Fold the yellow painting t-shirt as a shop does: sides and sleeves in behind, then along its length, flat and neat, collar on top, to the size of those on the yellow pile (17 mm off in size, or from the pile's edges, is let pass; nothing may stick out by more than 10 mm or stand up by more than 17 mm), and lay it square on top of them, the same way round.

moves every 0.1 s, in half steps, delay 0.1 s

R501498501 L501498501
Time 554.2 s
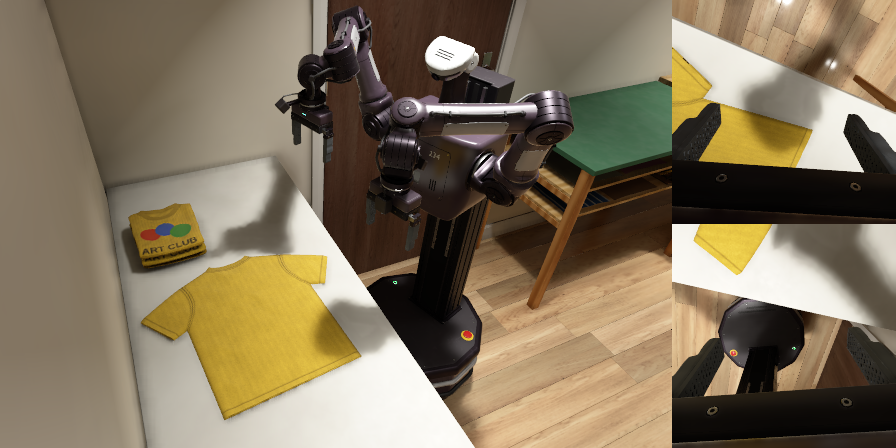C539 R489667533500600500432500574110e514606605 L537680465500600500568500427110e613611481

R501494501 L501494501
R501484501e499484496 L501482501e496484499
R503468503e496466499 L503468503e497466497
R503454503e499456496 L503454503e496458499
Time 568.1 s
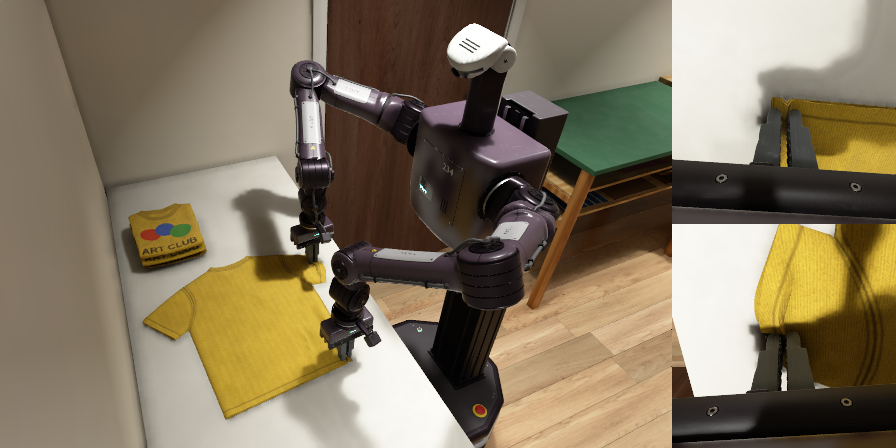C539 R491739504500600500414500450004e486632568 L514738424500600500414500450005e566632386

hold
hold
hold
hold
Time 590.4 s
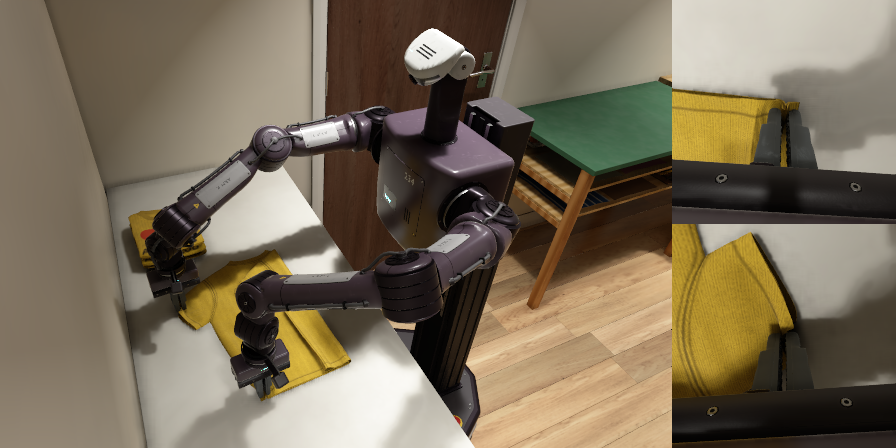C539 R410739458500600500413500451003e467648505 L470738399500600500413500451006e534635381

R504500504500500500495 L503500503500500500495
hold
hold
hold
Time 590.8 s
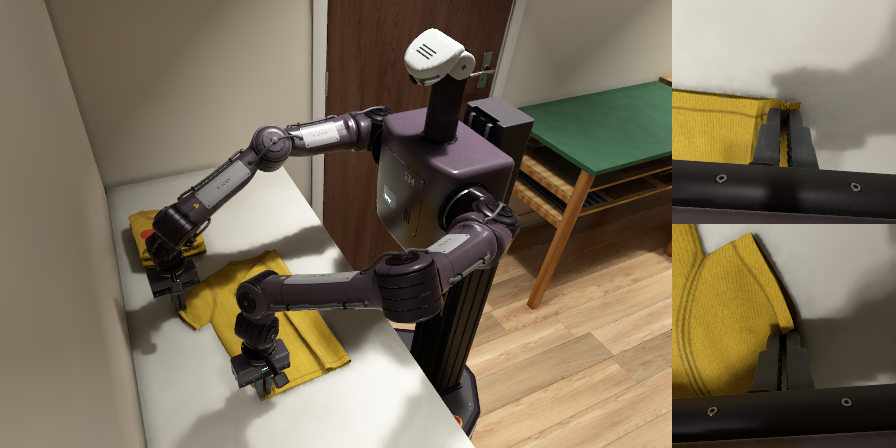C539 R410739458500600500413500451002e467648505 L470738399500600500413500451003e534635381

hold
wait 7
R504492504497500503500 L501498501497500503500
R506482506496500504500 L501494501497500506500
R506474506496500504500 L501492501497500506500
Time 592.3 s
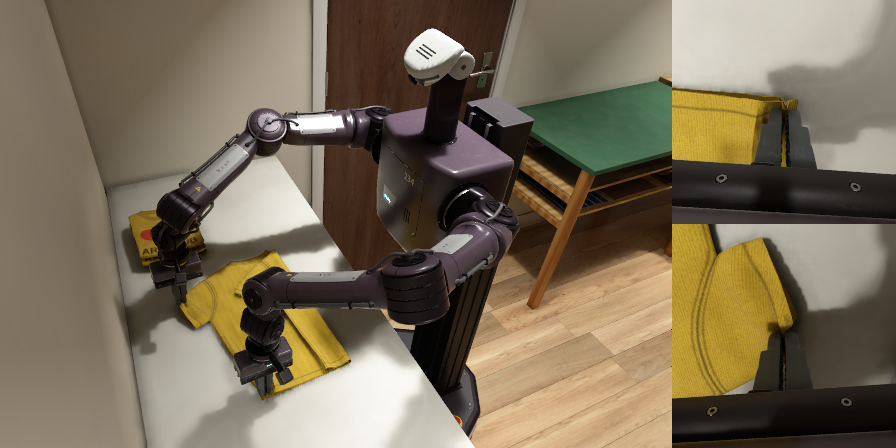C539 R412731458494600496413493451002e463640518 L470737399494600497413493451003e538633379

R517464511496500507500 L504486504497500508500
R521464513494500509500 L506488503496500510500
R524464513494500509500 L507488504494500509500
R528464517496500510500 L509486506494500509500
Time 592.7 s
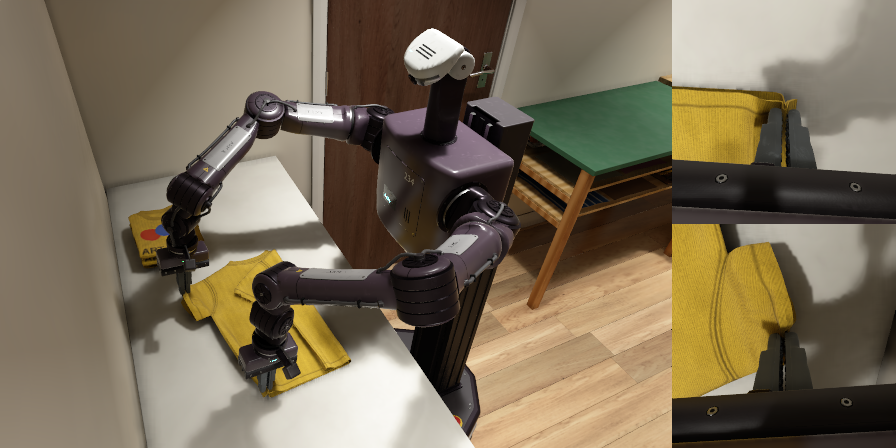C539 R416724460487599492414485452002e461634529 L471734400487599493414486451003e541631377

R531466520496500510500 L509486506494500511500
R537468520493500510500 L509488506494500511500
R538470521493500510500 L511490506494500511500
R541474524493500510500 L511490506493500510500
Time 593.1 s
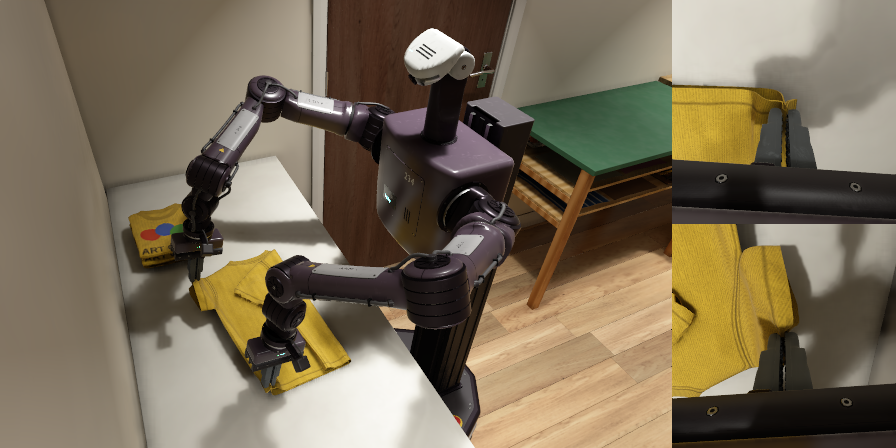C539 R423716464480597488415476452002e462630542 L472731401480597489415477452003e545630375

R544478524494500511500 L511492506493500510500
R547484527494500511500 L513492507494500511500
R548488525496500510500e509492540 L514494506493500513500
R548494525496500510500e509494537 L514496506493500513500
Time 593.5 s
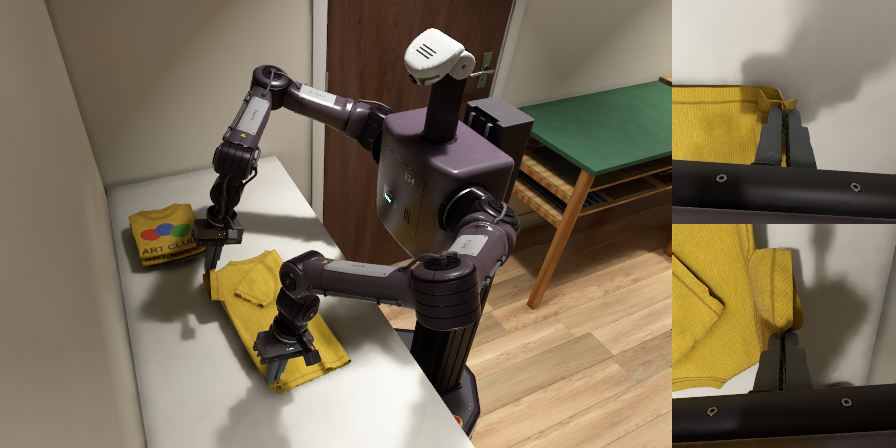C539 R433712471471594483418466454002e464628553 L475730402471594484418466454003e548630374

R548498525494500511500e509500537 L513496507494500511500
R547504527493500510500e507508535 L511496508494500511500
R545508525493500510500e507506532 L513498507493500510500
R543514522494500511500 L511502506493500510500
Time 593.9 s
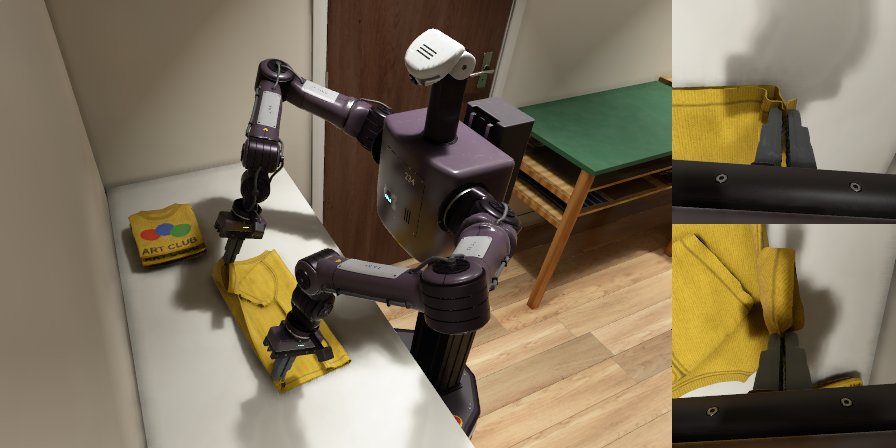C539 R442712475464591479421458456002e466629561 L477729404464591480421458455003e550630373

R540518522494500511500 L511504506494500511500
R537522520494500509500 L510506504494500511500
R533524518494500509500 L510504504493500510500e500518494
R530528515496500510500 L509504506493500510500e503522492
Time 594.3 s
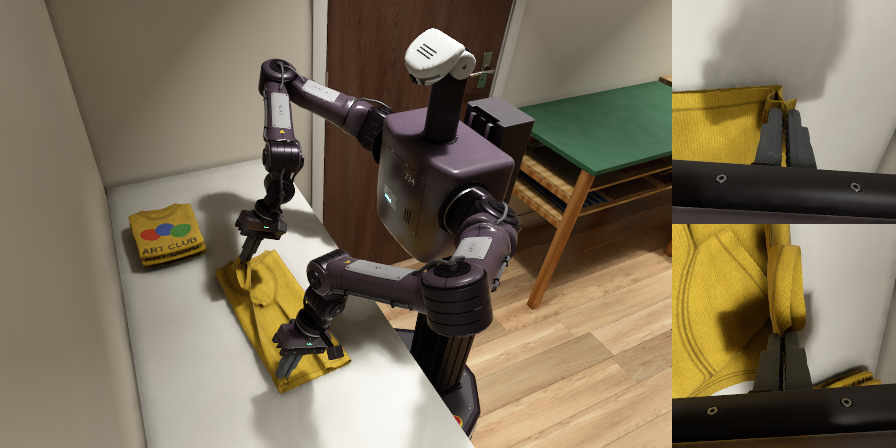C539 R451717480457587475424450458002e466632565 L479730405457587476424450458003e550632372

R526530514494500511500 L507506504494500511500e501524493
R521530510496500510500 L506508503496500510500
R518530510494500509500 L506508503494500509500
R514530508494500509500 L506508503494500509500
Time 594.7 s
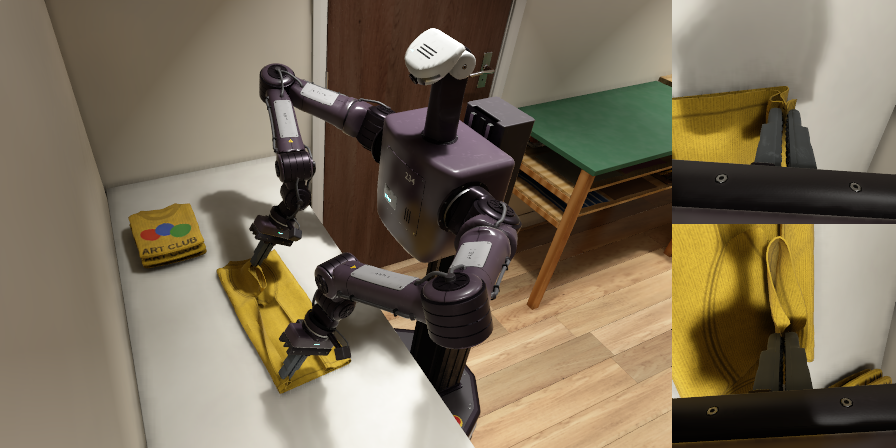C539 R455724482450582472428443460002e465636566 L481732405450582472428443460003e550636371

R510528507496500507500 L503506503496500507500
R507526504496500507500 L501506501496500507500
R507524501496500507500 L503506500496500507500e501520496
R504522501497500506500 L504506501497500506500e508528491
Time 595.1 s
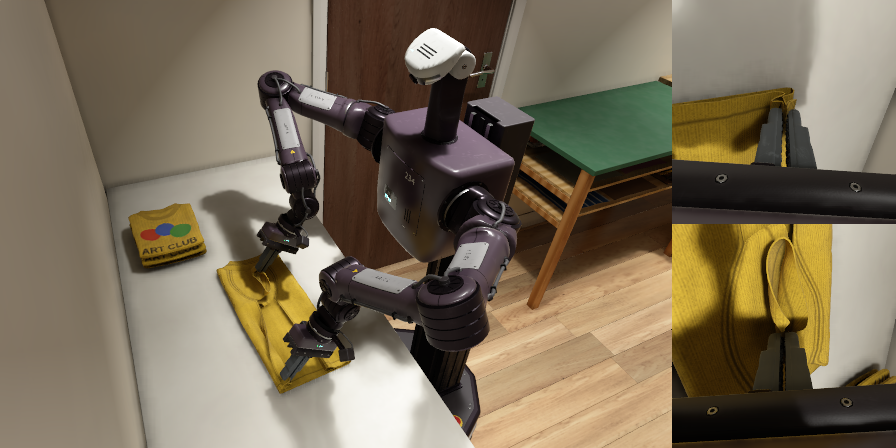C539 R457731484446578469432437462002e464641566 L481734406446578469432438462003e550638370

R503518500497500506500 L503504500497500506500e506520494
R504512501e500516506 Le503512497
L501500501
hold
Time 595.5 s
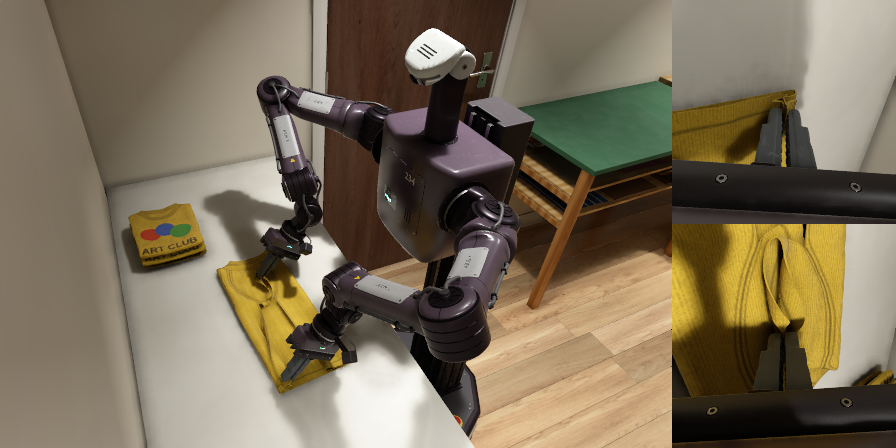C539 R458734484444576468433435463002e464644567 L481735406444577468433436463003e551642369

hold
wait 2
R501498499
R500498497
hold
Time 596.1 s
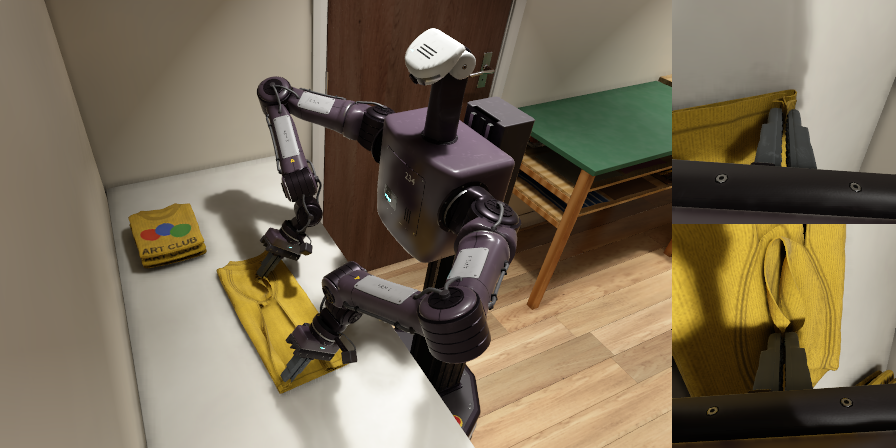C539 R458734484444576468433435463002e464644567 L481735406444577468433436463003e551642370

hold
hold
R504494501500500500510 L504496501500500500510
R504490501500500500519 L506492503500500500517
R504488501 L507488504
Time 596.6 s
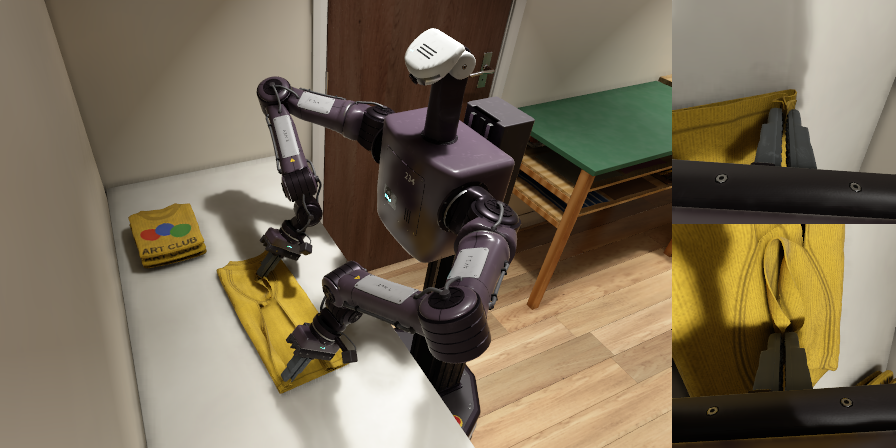C539 R458733484444577468433436463002e464644567 L482734406444577468433436463003e551641369

R504488501500500500529 L507488504500500500528
R504490501 L506490503
R504490501500500500513 L506490503500500500510
R506488503 L507490504
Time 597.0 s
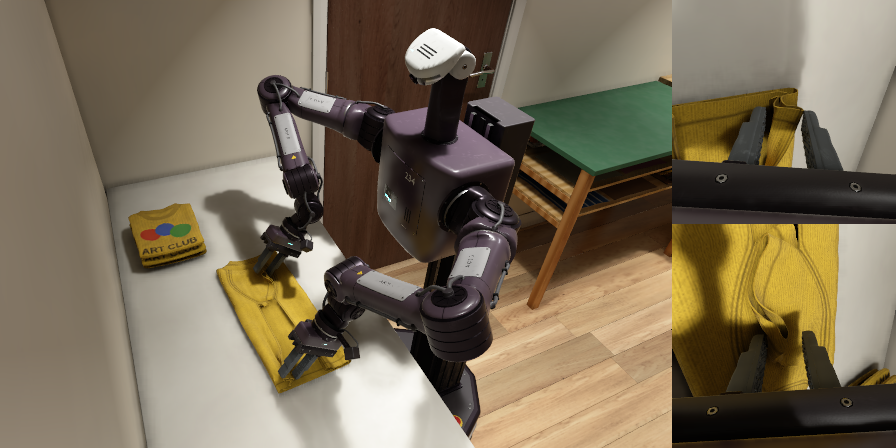C539 R458731484444577468433436463042e465643567 L483732406444577468433436463042e551640369

R506488503 L507490504
R506488503 L507488504
R506488503 L509486506
R506486503 L511486506
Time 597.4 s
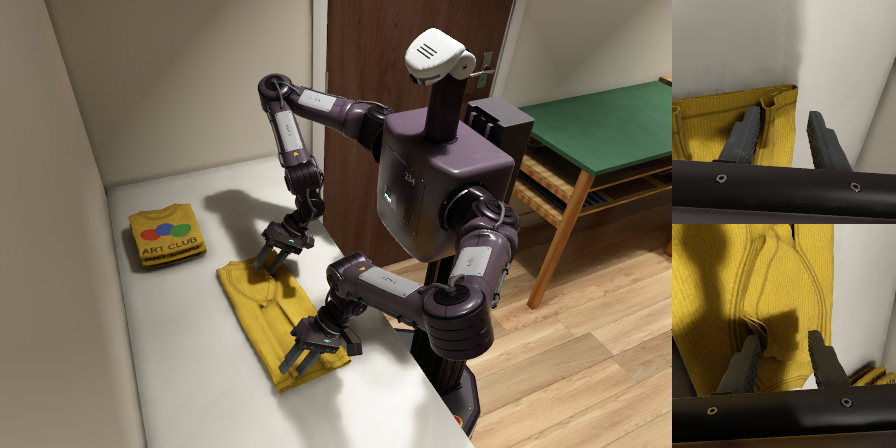C539 R459728485444577468433436463042e465642567 L484730407444577468433436463041e552639369

R507484504 L513484507
R508482503 L514482508
R508482503 L513482507
R506484503 L511484506
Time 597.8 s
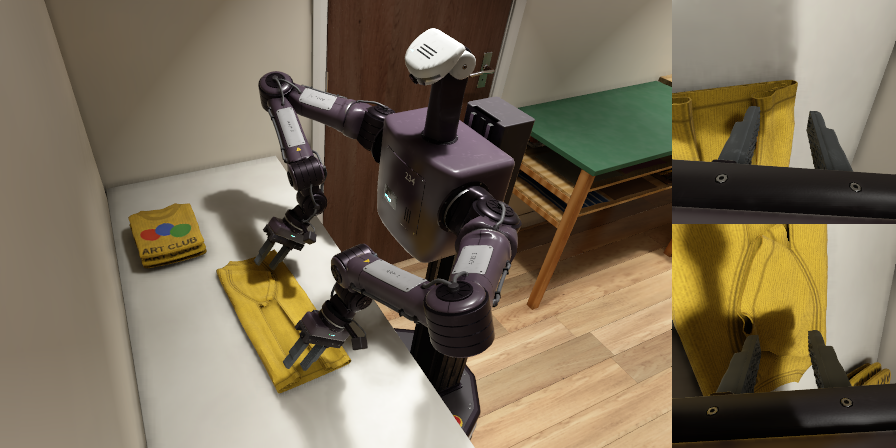C539 R460725485444577468433436463042e465640567 L487726409444577469433436463041e552638370

R506488503 L510488504
R504492501 L507492504
hold
hold
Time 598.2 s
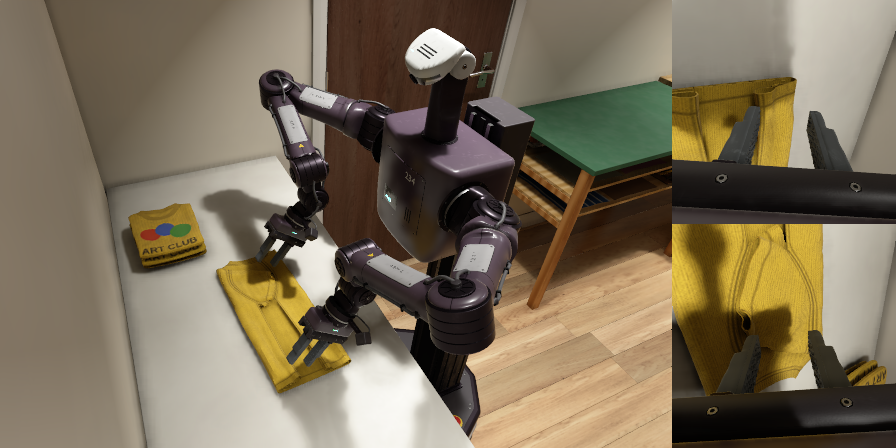C539 R461723485444577468433436463042e465639567 L488725409444577468433436463041e552637370

hold
R501500499501498499500 L506500503503496500500
R500498494506496494500 L511500506506490497500
R497498494508494491500 L516500507508488494500
R496500493510494490500 L516500507511486494500e496490504
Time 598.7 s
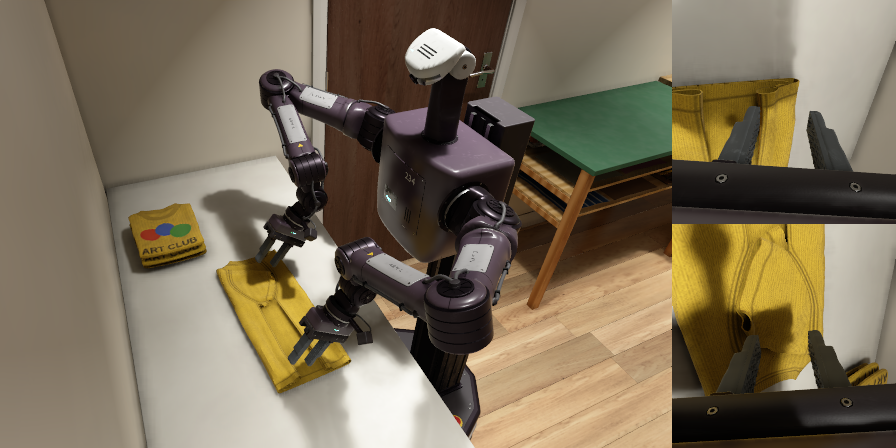C539 R461723485447579469432439459042e465638567 L489725410447578468434438458041e551637370

R497500492508492489500 L520500508513482493500e492488506
R496498490510490487500 L523500508514480491500e493484507
R494496489511490486500 L523500511517478491500e497484506
R494498489513490484500 L526500511518478490500e501480507
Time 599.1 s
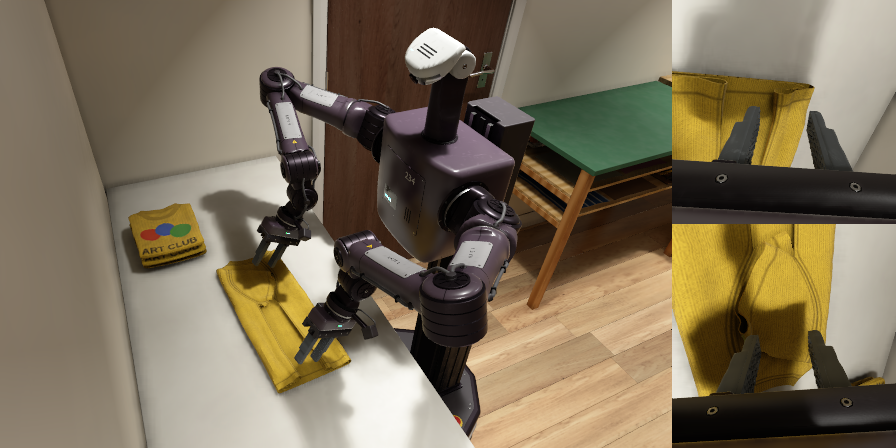C539 R459723482458587473430450449042e465637566 L494725412457585471439449440041e549633372

R494498489514490483500 L526500511517476489500e500476506
R494498489514490483497 L527500513517476489497e503484503
R494498489515488484500 L527498513518476490500
R494498489515488484500 L527498513518476490500
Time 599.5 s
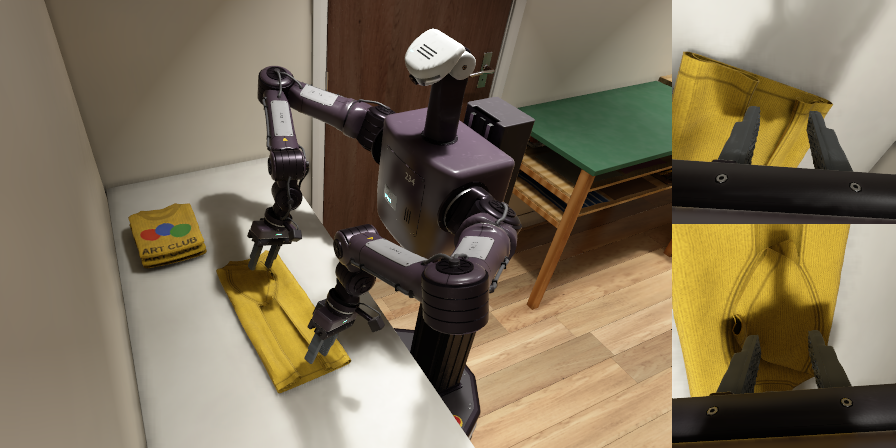C539 R457723480470593480429464440042e464635561 L499725414468591475446461425041e551630372

R494496489514490483500 L527500513518476490500
R494496489513490484500e494486466 L524500513518476490500
R494498492511490486500 L523500511516478490500
R496498493513490487500 L523500511514480491500
